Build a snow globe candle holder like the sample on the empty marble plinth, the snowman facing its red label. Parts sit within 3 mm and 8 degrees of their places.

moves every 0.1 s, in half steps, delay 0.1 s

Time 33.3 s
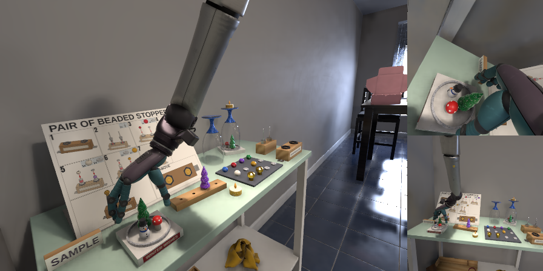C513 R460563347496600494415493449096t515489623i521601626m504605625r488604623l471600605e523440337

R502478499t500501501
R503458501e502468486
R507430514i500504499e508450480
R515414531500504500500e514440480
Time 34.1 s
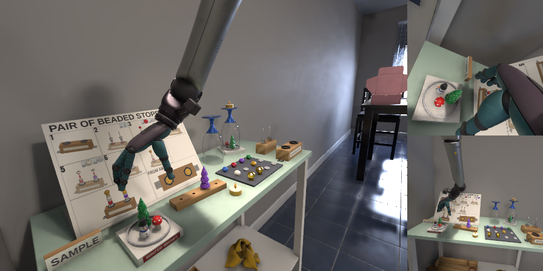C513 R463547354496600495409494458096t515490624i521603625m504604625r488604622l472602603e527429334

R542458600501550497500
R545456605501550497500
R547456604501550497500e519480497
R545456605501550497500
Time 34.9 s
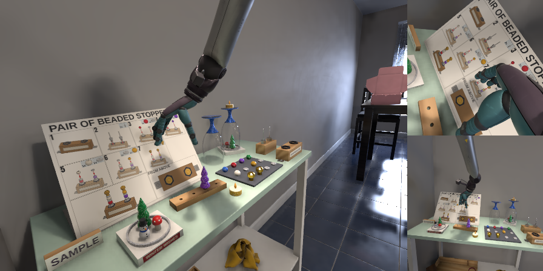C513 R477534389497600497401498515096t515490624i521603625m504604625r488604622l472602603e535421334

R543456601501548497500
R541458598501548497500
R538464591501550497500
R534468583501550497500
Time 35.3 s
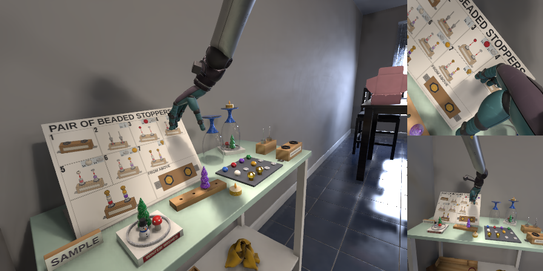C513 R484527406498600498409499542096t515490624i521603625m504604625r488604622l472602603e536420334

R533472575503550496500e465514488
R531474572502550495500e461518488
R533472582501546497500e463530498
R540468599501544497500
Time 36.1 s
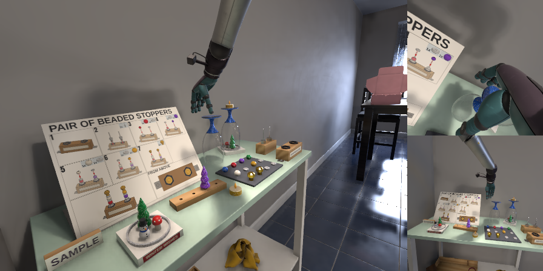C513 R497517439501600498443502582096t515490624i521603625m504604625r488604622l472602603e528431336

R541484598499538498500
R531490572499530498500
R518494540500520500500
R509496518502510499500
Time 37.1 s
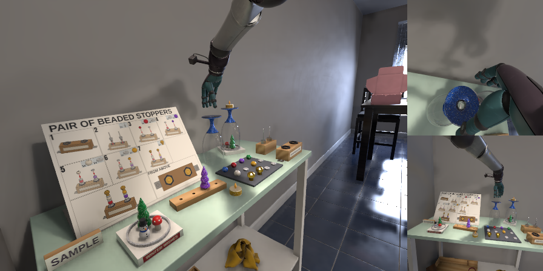C513 R504515457501600497465504594096t515490624i521603625m504604625r488604622l472602603e533451347

hold
hold
hold
R502498495
hold
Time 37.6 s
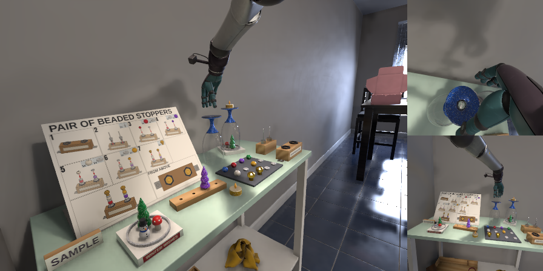C513 R504515456501600497465503594096t515490624i521603625m504604625r488604622l472602603e533450347

hold
R499526494
R496552493
R496570493
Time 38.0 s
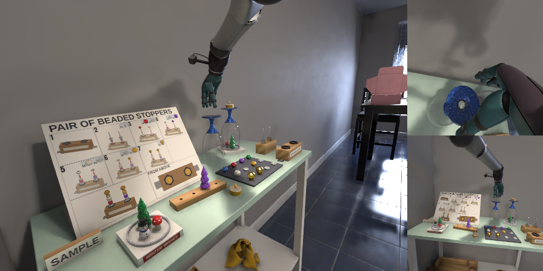C513 R504515456501600497465503594096t515490624i521603625m504604625r488604622l472602603e533450347

R497566495
R498544496
hold
hold
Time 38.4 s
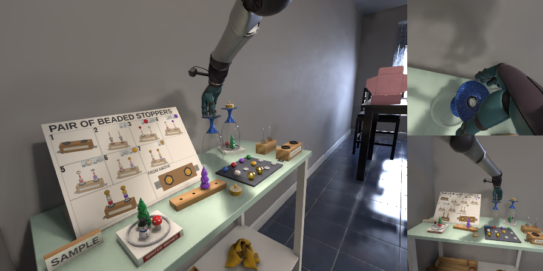C513 R503526456502600497465504593096t515490624i521603625m504604625r488604622l472602603e532455347

hold
hold
Rt500514501i500489501m500487501r500489500l500493504
hold
Rt500512500i500489500m500488500r500489500
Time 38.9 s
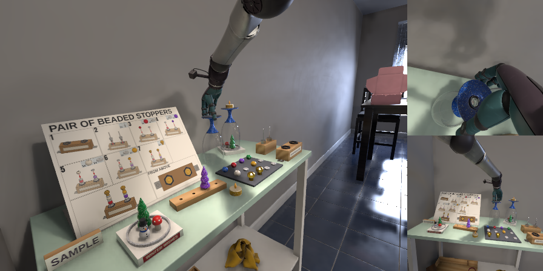C513 R503527456501600497465503594094t515492624i521601626m504601625r488602622l472601604e532456347

Rt500505500i500492499m500501500r500489500l501491503
Rt500509501i500499500m500499500r500497500l500496502
Rt500522501i500495501m500496500l500498501
Rt501534498i499491501m500492499r500498500
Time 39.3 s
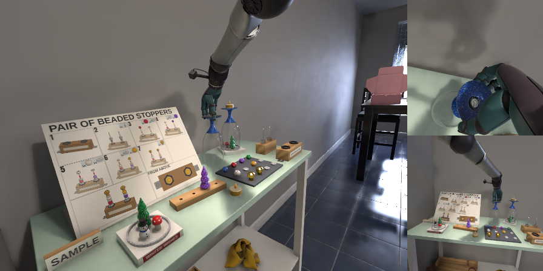C513 R503527456501600497465504593077t516499624i521590625m504593626r487590622l473592608e532456347

Rt500530498i499487501m500492499
R501484497t500529497i499484500m500489499r501495500l500498501
R501466497
R502446486
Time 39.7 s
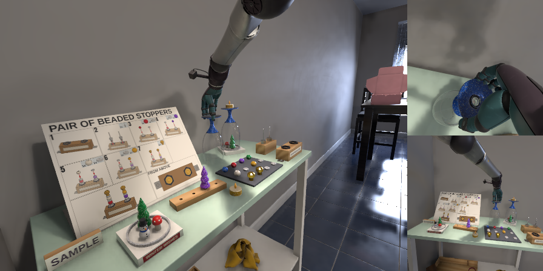C513 R503527456501600496465504593073t516505625i521593626m504593625r487593622l472592608e532456347

R503432461500496500500t500529497m501491500r501495500e472424465
R501434448
R502450454500496500500
R503454452500496500500
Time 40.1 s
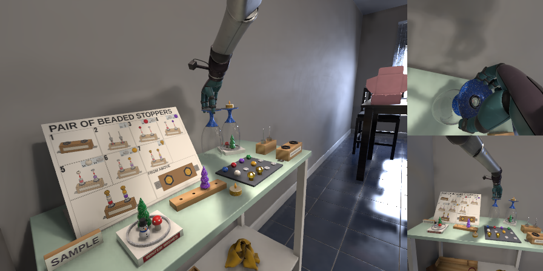C513 R503519452501600497464504593072t516504625i521591626m504591625r487592621l472590609e528445343

R504442431500494500500
R502424405500492500500
R499416385499490498500t499530498r501495500
R492422375499488498500
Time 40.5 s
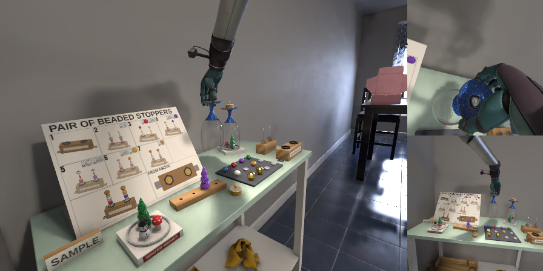C513 R504510442501600497461503592072t516504625i521591626m504591625r487592621l472590609e526430334

R483432370499490498500
R471446369497488499500e493412399
R462460367497488499500
R451474368497486499500
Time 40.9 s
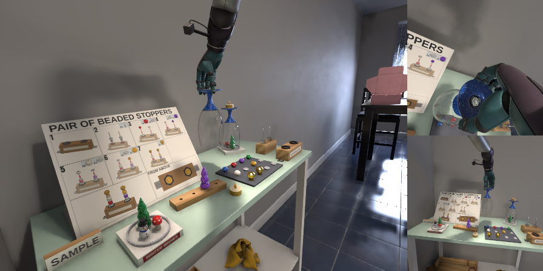C513 R501498421502600497455503589072t516504625i521591626m504591625r487592621l472590609e525411318

R442486368499488498500
R438494370499488498500t499530497i499487501m500493500r501494500
R437498371499488498500
R437500371497490499500
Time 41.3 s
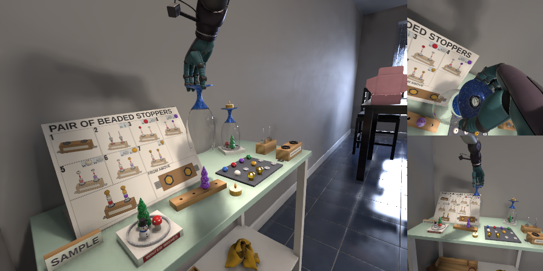C513 R492496399503600497449504586072t516504625i521591626m504591625r487592621l472590609e524401302

R435500372497490499500e490480416
R435500372499490498500e489484414
R435500372499488498500e492488415
R436500373499488498500e495490418
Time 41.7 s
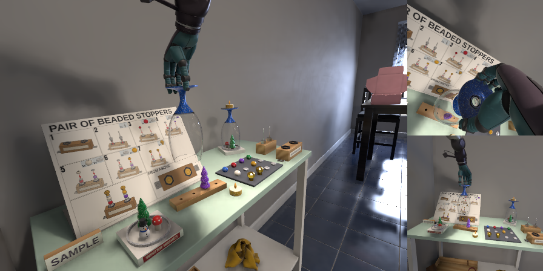C513 R481496378503600496444505583072t516504625i521592626m504591625r487592621l472590609e524397288

R437500373499488498500e496494419
R436500373497490499500e493496419
R437500375498490501500e493500419
R445506389500490500500e492504430
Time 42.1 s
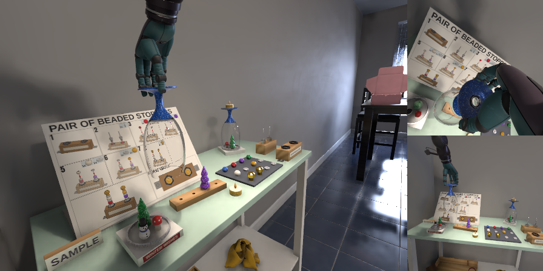C513 R470496357504600496439506579072t516504625i521592626m504592626r487592621l472590609e523395274

R459514416
R476518447t498529497i500485500m501492499r502494500
hold
R498504492
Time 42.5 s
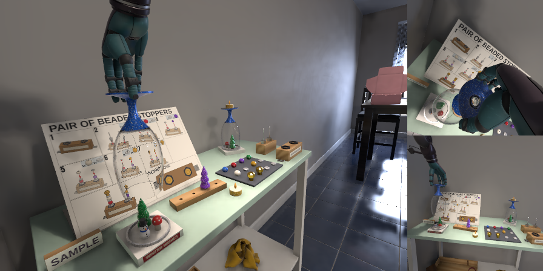C513 R461499341505600496435506576072t515504625i521591626m504591625r487592621l472590609e522396264

hold
Rt500530497i498488501
hold
hold
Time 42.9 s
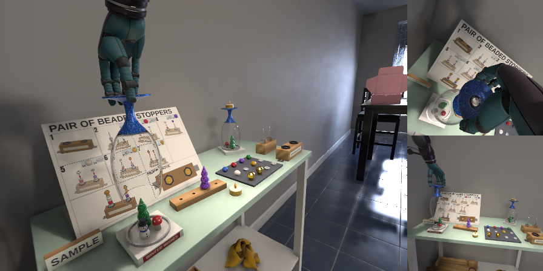C513 R461500340505600496435506576072t514503625i522590626m504591625r488592621l472590609e521396264

hold
R505496502
R506496504
hold
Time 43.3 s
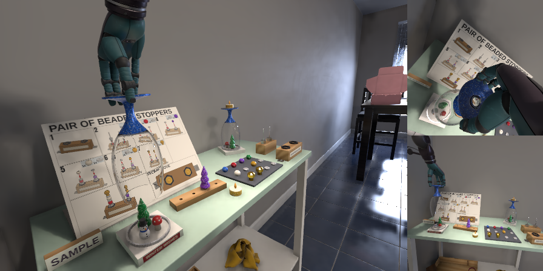C513 R461500340505600496435506576072t514504625i521591626m504591625r488592621l472590609e521396264

Rt501529498i499486501m500492500r501494501
hold
hold
hold
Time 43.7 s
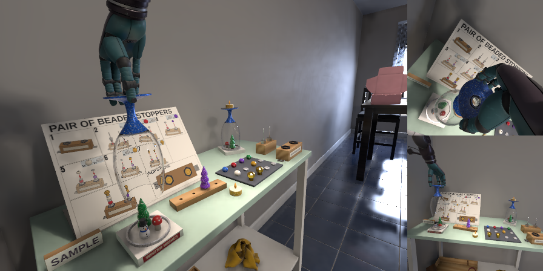C513 R461500341505600496435506576073t514504625i521591626m504591625r488593622l472590609e522396264

R503514501t501530497i499486500r501495500
R503532501498498501500
R503548501
R503554501498500501500
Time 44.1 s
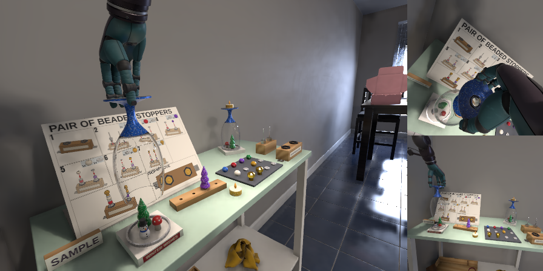C513 R461502340505600496435506576072t515504625i521591626m504591625r488592622l472590609e521397265

R503558501
R504560500
R504558500
R504550500
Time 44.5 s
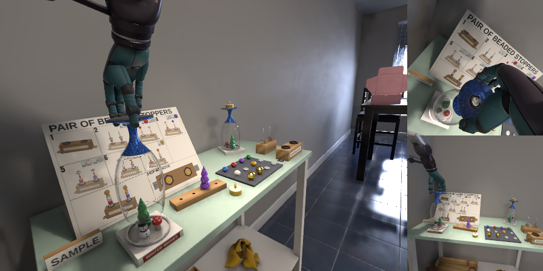C513 R461512341505600495435507576072t515504625i521591626m504591625r488592622l472590609e517399271

R503532501
hold
hold
hold
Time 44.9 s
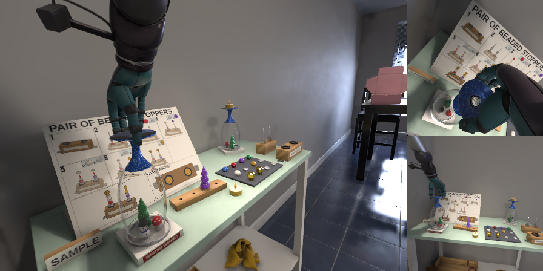C513 R461519341505600495435507576072t515504625i521591626m504591625r488593622l472590609e515401276

R504498500
hold
hold
hold
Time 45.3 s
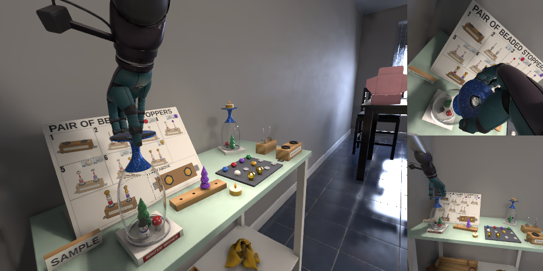C513 R461519341504600495435507576072t515504625i521591626m504591625r488593622l472590609e515401276

hold
hold
R503496501
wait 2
R503498501
R505500502
hold
R506500504
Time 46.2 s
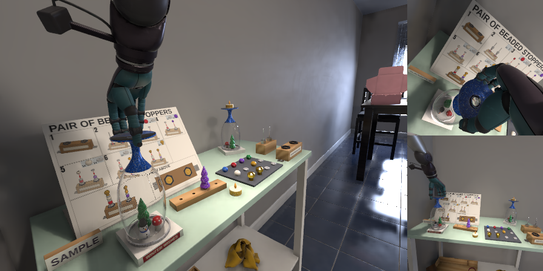C513 R461519341504600495435507576072t515504625i521591626m504591625r488593622l472590609e515401276

R506500504
R506500504
R505502502
R505504502
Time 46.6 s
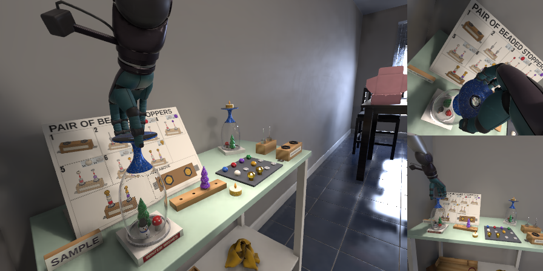C513 R461520341504600495435507576072t515504625i521591626m504591625r488593622l472590609e515401277

R505510502
R505512502
R503512501
R503508501
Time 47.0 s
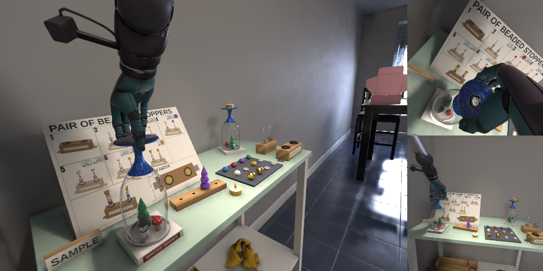C513 R462522342504600495435507576072t515504625i521591626m504591625r488593622l472590609e515401279

hold
R504500500
Rt502529497r500495500
hold
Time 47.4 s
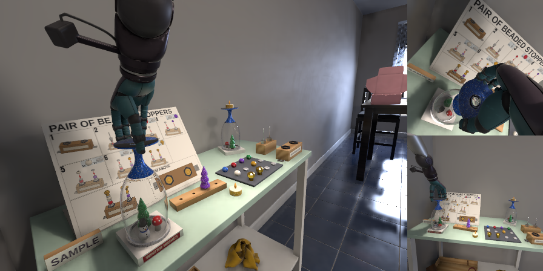C513 R462523341504600495435507576072t515504625i521591626m504591625r488593622l472590609e515402280

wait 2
R503500501t499523499i499488501m500494500
Rt499509500i500495500m500498500r500498500
Rt500499500i500501500m500501500r500501500l500501500
Rt500497500i500503500m500503500r500503500l500503499
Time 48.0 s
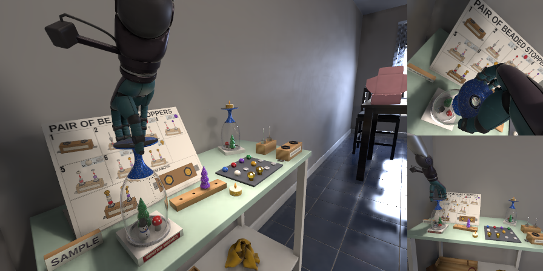C513 R462523341504600495435506576073t517503625i521592626m504591625r487592621l472590609e515402280

Rt500496500i500505500m500505500r500505500l500505498
Rt499488499i500511499m500513500r500512500l501508497
Rt498489499i500511498m500510500l500508496
Rr501506500l500508496
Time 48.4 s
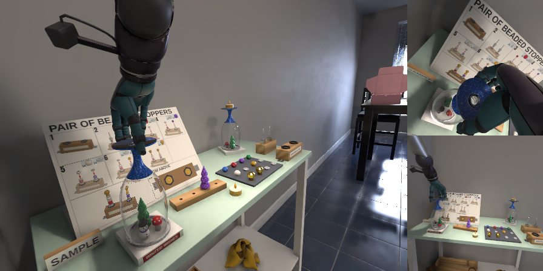C513 R462523342504600495435507576092t517494624i521601625m504601626r487601622l473596607e515402280

Ri500501500
Ri500498501
R504496500
R504480500
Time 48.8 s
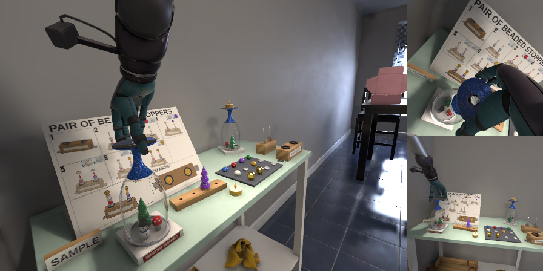C513 R462523341504600495435507576096t515490624i521604625m504604625r488604622l472603603e515402280

R505462502
R520452513500504500500
R540454527501508502500
R566476548501514502500
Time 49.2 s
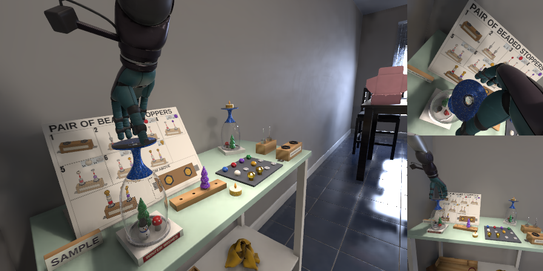C513 R463518342504600495436506576096t515490624i521604625m504604625r488604622l472603603e516400277

R586504562503518501500
R596528573503520501500
R601540575503522501500
R601548573504522503500
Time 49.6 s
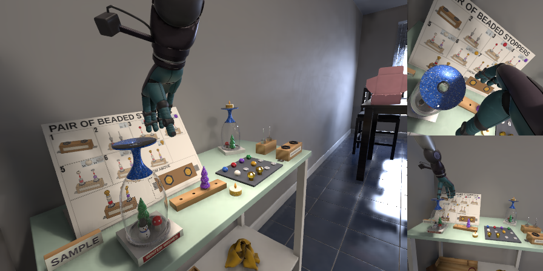C513 R476519353503600496444505582096t515490624i521604625m504604625r488604622l472603603e521397284

R600554571504522503500
R595564567504522503500
R590570565504524503500e554534623
R584580561504524503500e547548619
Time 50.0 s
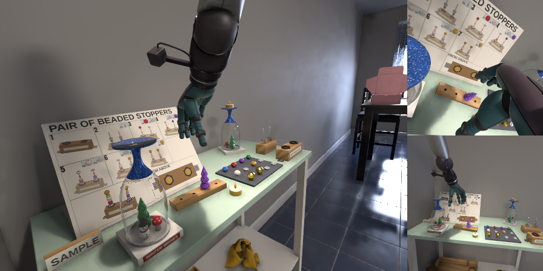C513 R492528365502600498455503589096t515490624i521604625m504604625r488604622l472603603e530398303

R580586559504524503500e540558614
R578590555504524503500e535566608
R577590556504524503500e533572600
R576590554503522501500e532576593
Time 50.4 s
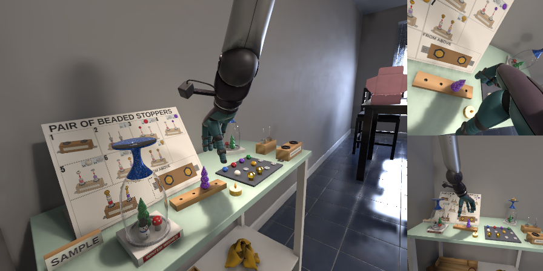C513 R505543375500600499468501595096t515490624i521604625m504604625r488604622l472603603e537407322

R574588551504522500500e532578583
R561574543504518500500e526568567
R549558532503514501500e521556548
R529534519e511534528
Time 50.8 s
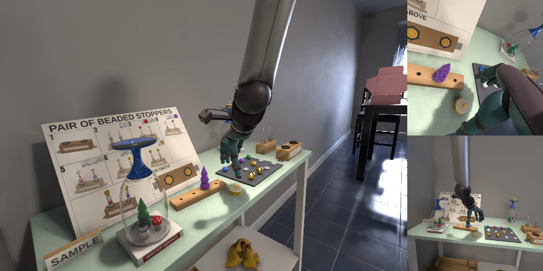C513 R516556383500600501479499598096t515490624i521604625m504604625r488604622l472603603e542420337

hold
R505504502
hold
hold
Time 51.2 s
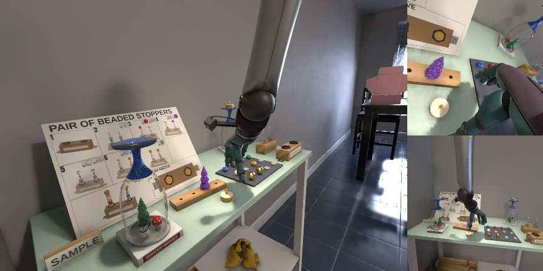C513 R519560385500600501481499598096t515490624i521604625m504604625r488604622l472603603e544424340

hold
hold
R501498497
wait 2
R491502491500504500500t500513501i500488501m500490500r500489500l500493503
R485506483500506500500t500514501i500487501m500488500r500488500l500492504
R478508477500508500500t500512500i500489500m500488500r500488500
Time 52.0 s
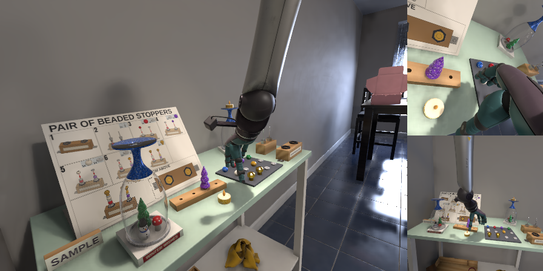C513 R519560385500600501482499598095t515492624i521601626m504602625r488602622l472601604e543424340

R478510477502508499500t500509499i500492499m500488500r500488500l500493503
R478510477502506499500t499510500i500491500m500488500r500488500l500492503
R480510477500506500500t500507500i500496500m500495500r500495500l500491502
R478510477500508500500t500505500i500495500m500495500r500496500l500493501
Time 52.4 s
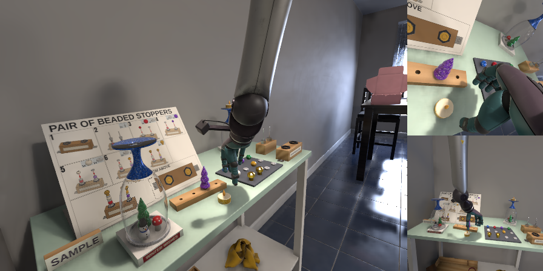C513 R515561381500600502486498599063t515508624i521586625m504586625r488585622l472591608e537425338

R477510476500508500500i500499500m500499500l500495500
R477510476500508500500t500506500i500497500m500498500
R478512477500508500500t500501500i500499500
R482516482t500505500i500496500m500497500
